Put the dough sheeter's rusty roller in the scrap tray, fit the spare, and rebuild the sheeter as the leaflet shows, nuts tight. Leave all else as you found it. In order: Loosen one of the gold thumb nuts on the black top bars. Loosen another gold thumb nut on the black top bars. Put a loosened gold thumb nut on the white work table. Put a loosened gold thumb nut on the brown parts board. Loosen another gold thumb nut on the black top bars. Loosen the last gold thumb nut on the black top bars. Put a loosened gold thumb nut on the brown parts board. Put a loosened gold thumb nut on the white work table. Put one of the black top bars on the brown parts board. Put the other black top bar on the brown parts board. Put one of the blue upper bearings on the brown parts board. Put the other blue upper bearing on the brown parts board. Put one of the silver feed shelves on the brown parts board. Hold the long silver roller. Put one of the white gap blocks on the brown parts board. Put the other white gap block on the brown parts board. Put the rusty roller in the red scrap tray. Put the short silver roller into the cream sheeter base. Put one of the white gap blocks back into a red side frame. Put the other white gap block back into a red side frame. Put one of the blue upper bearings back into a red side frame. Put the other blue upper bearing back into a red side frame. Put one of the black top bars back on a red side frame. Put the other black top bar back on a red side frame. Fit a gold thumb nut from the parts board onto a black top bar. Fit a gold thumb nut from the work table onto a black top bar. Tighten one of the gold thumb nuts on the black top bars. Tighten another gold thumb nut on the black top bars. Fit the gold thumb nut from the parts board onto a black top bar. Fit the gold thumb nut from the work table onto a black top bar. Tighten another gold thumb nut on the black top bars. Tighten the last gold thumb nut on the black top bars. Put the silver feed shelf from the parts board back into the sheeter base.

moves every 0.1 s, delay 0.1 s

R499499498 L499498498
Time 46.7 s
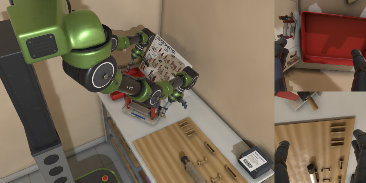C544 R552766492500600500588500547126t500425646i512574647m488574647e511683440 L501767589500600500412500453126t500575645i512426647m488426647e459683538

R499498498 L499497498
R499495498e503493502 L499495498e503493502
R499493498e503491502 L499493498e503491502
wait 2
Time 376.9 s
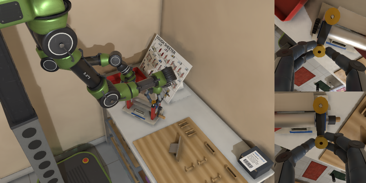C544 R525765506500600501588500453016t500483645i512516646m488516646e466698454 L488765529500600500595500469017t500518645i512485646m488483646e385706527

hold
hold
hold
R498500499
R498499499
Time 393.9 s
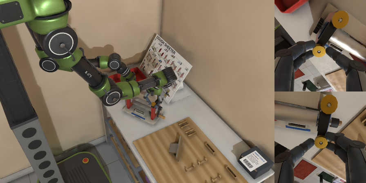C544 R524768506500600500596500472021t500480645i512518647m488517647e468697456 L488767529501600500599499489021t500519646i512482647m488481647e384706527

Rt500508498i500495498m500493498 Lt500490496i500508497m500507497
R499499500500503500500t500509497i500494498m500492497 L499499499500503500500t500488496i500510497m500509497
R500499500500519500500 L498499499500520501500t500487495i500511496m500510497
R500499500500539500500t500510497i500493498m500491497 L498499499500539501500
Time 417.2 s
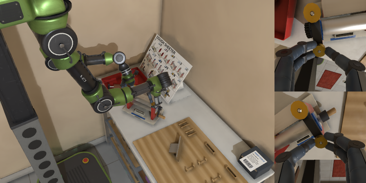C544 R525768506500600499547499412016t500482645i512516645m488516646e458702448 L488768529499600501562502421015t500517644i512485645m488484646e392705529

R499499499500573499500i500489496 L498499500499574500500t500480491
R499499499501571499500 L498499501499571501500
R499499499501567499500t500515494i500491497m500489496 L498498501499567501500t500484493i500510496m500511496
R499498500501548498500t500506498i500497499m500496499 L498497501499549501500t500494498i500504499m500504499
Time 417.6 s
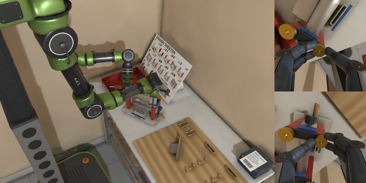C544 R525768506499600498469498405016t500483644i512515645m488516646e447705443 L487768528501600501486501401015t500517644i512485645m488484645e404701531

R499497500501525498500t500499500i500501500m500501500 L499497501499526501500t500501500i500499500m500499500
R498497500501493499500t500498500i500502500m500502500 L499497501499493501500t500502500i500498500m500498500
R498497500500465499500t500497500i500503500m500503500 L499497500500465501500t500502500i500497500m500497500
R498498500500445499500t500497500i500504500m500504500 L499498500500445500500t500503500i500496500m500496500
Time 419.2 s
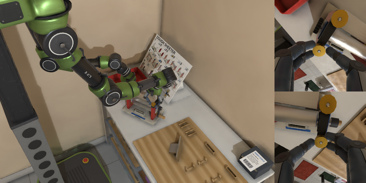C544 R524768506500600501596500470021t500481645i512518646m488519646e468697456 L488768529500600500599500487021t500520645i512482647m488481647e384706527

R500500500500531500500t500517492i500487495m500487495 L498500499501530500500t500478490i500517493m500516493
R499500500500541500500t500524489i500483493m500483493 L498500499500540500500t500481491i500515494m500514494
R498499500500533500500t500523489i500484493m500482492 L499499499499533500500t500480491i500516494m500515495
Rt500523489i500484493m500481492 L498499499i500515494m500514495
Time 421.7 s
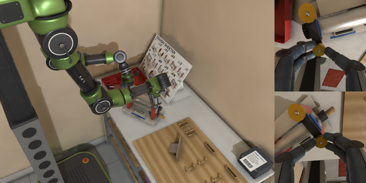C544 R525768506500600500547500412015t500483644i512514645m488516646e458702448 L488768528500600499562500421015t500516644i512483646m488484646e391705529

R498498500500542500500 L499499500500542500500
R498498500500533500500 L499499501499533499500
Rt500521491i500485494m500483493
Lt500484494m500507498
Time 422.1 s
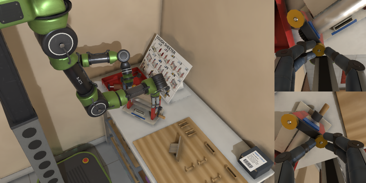C544 R525768506500600500514500401015t500483644i512514645m488516646e452704445 L487768528500600500532500405015t500516644i512483646m488485645e397703530

L500499501500503500500i500514495
hold
R498498499500504500500 L500499501501505500500t500485494i500513495m500506498
R498499499500523500500t500519491i500486494m500484493 L500499501501523500500t500486494m500505498
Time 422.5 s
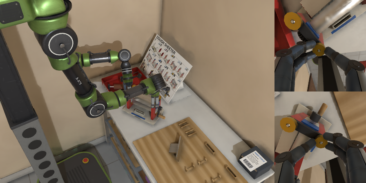C544 R525768506500600500509500400015t500483644i512514645m488516646e452704445 L487768528500600499526500403015t500516645i512483646m488485646e398703531

R498499499500541500500 L500499501500541499500
R498498500500539500500 L500499501500539499500i500512496
R498498500501526500500 L500498501499526499500m500504499
Li500513495
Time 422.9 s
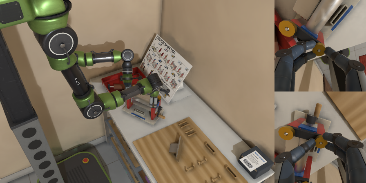C544 R525768506500600499479499402015t500483644i512513645m488516646e448705443 L487768528500600500496500400015t500516645i512483646m488485645e403701531

L501499501
hold
hold
R497499500499521500500 L501499501501522500500
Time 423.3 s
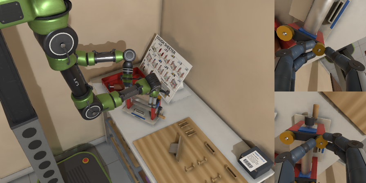C544 R525768506500600500469500405015t500483644i512513645m488517646e447705443 L487768528500600499487499401015t500516645i512482646m488485646e404701532

R497499499499540500500 L501499501500541500500
R497498500500541500500 L501499501500542500500
R497498500501528499500t500520491i500488495m500483493 L502498500499528499500t500484493i500516494
L503498499i500517494m500499500
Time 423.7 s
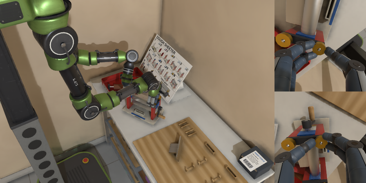C544 R525768506500600499443499418015t500483644i512512645m488516646e445706442 L486768529499600500458500409014t500516644i512481646m488488645e409699532

hold
hold
hold
Li500519493
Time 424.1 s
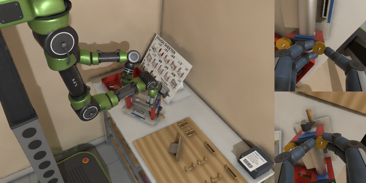C544 R525768506501600500435500424015t500483644i512512645m488517646e443706442 L486768529499600500449499414013t500516644i512481646m488489644e411698532

Rt500513495i500494497m500489496
R496498501500500501500t500502500i500499500m500498500
R496497501500492501500t500499500i500501500m500501500
R496497501500474501500t500498500i500503500m500502500
R496498501500455501500t500497500i500504500m500503500
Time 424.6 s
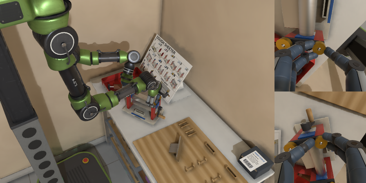C544 R525768505500600500438500421019t500480645i512513645m488519646e444706442 L486768529499600500449499414013t500515644i512481646m488489644e411698532

R497498501500440500500t500495500i500509500m500506500
R498499501501433500500t500493500i500512500m500506500
R500499501501429500500t500493500i500511500m500505500
R501499501502428501500t500498501i500506501
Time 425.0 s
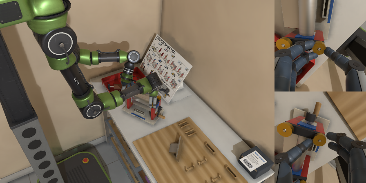C544 R524768506500600498497498400033t500474645i512523646m488524646e448705444 L486768529500600500449499414013t500515644i512481646m488489644e411698532

R501498501501428501500i500502501
R500498500501428501500t500504501i500497501m500496501
R499498499500428501500t500511500i500489500m500490500
R499499499500433502500t500508498i500495499m500495499 Lt500484493m500497501
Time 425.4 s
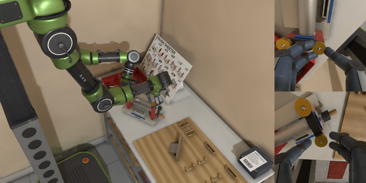C544 R524768506502600499570499428034t500474646i512525647m488524647e460701450 L486768529499600500449499414013t500515644i512481646m488489644e411698532

R499499499500453502500t500503500i500497500m500497500
R499500499t500502500i500498500m500499500
Rt500510497i500492498m500492498
R499501499500504500500t500521491i500484494m500484494
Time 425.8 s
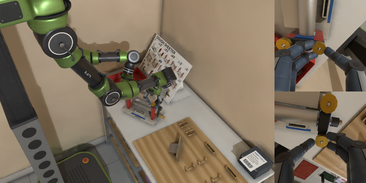C544 R524768506500600500595500470022t500481645i512520646m488519646e468697455 L486768529499600500449499414013t500515644i512481646m488489644e411698532

R500501500500525500500t500524487i500480492m500479491
R500500500500546500500t500516492i500486495m500485494
R501499500500561500500t500514494i500488496m500487496
R500499499500563500500t500516493i500487496m500485495
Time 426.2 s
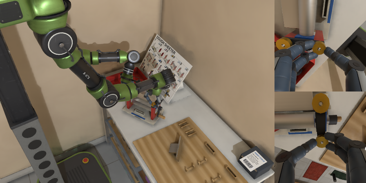C544 R524768506501600500583499445015t500485643i512516645m488518646e466698454 L486768529499600500449499414013t500515644i512481646m488489644e411698532

R499499498501547501500t500520491i500486495m500481493
R497500496501527501500t500522489i500488495m500477490
Rt500520490i500492496
R495500496t500519492i500494498m500477491
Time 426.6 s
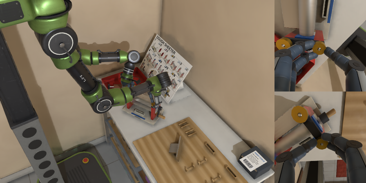C544 R525768507501600500549500413013t500485643i512510644m488520647e459702449 L486768529499600500449499414013t500515644i512481646m488489644e411698532

Rt500518492i500495498 Li500520492m500496501
Rt500516494i500497499m500478492
R495500496500515501500m500481493
R495500496499537501500t500515494i500498498
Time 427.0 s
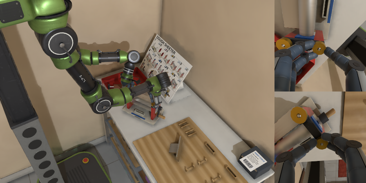C544 R525768507501600500547500412013t500485644i512511645m488520647e458702448 L486768529499600500449499414013t500515644i512481646m488489644e411698532

R495500496500543501500t500514495i500499499m500483494
R494500496500532501500t500513495i500500499m500483494
R496500497i500496498m500483494
Ri500495498m500484494
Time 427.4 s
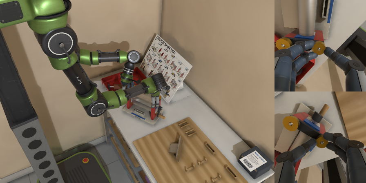C544 R525767507500600500512500401016t500484645i512514645m488519647e453704446 L486768529499600500449499414013t500515644i512480646m488488645e411698532

hold
R496501497500502500500
Lt500483493i500521492m500497502
hold
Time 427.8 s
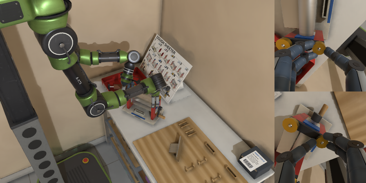C544 R525767507501600500509500400016t500484645i512514645m488519647e452704445 L486768529499600500449499414013t500515644i512481646m488488645e411698532

Rt500509496i500497499m500489496 Lt500488495i500516494m500498501
Rt500503499i500499500m500497499 Lt500497499i500505499m500499500
R496501497499500501500t500499500i500501500m500501500 L504498499500500499500t500501500i500499500
Rt500498500i500503500m500502500 Lt500502500i500498500m500497500
R496499498t500497500i500505500m500503500 L504496498t500503500i500497500m500495500
R496492498t500496500i500507500m500504500 L504490498t500504500i500495500m500492500
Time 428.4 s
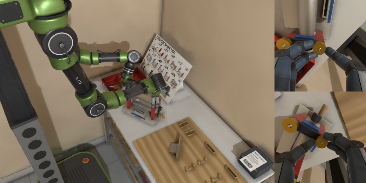C544 R525768506501600500509500400020t500481645i512515645m488521647e452704445 L486768529499600500449499414017t500518644i512479646m488489644e411698532

R497485497499498500500t500495500i500508501m500504500 L503482498500499499500t500505500i500495500m500488501
R501479493498492500500t500493501i500510501m500505500 L497479501500492500500t500510501i500492500m500483501
R505478487496485499500i500506501m500502500 L489481504500485500500t500506500i500497500m500490501
R510484477494479499500m500501500 L478485509500479500500t500509501i500495500m500491501
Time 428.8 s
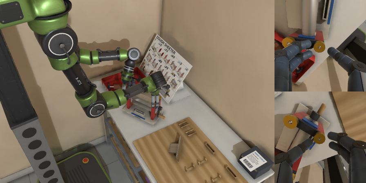C544 R525763505500600499514499401033t500475645i512525646m488526647e452704445 L487763529500600500453500412035t500526645i512472646m488474646e410698532

R514493468493476498500t500499500i500499500m500499500 L470489513500477500500
R518501460493475498500i500499500 L461493516500476500500t500506500i500495500m500495500
R520507454493475497500t500501500i500499500 L457495518500476500500t500505500i500495500m500496500
R522511451493475497500i500499500m500499500 L453496519500475500500t500504500m500496500
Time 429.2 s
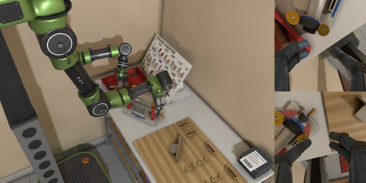C544 R530761495504600492538491408036t500473646i512525646m488525647e456703445 L478760533500600500477500403048t500533645i512468646m488468646e399703532

R523514449493475496500i500500501 L451496521500475500500t500505500i500496500m500496500
R523516448493475496500t500505499i500497500m500496499 L450496521500475500500i500497500
R524517448494475496500t500501500i500499500m500499500 L449496521500476500500t500504500i500496500m500496500
R523518449494475495500t500505499i500496499m500496499 L450496521500476500500
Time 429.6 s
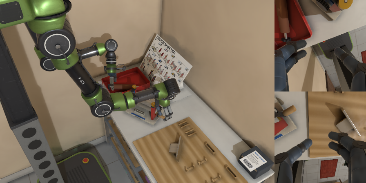C544 R538766478511599487562483423031t500476645i512524647m488523646e460702444 L462759540500600499504499400057t500538645i512464646m488464646e382706529

R522518450494474495500t500500501i500499500m500501500 L451496521500475500500t500504500i500496500m500496500
R522519452495474494500t500504499i500497499m500497499 L454496520500475500500
R521520455495475494500t500499500i500501500m500501500 L457497518501476501500t500503500i500496500m500496500
R520522460496475493500t500503499i500498500m500498500 L465498514501477501500t500502500
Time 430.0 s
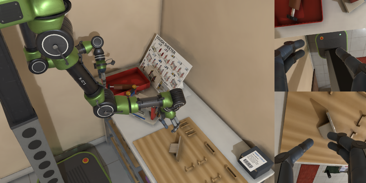C544 R546772462521597486579475445027t500478645i512522646m488522646e465701442 L447758546501600499531499405064t500542645i512460646m488460646e366706523

R518523466496476493500t500499500i500501500m500501500 L473499511501479501500t500502500
R514523476497479494500t500504499i500498500m500498500 L483499507501483500500
R510521486498484495500t500499500i500501500m500501500 L490499504501488500500i500499500
R505514493498490497500t500503499i500497499m500497499
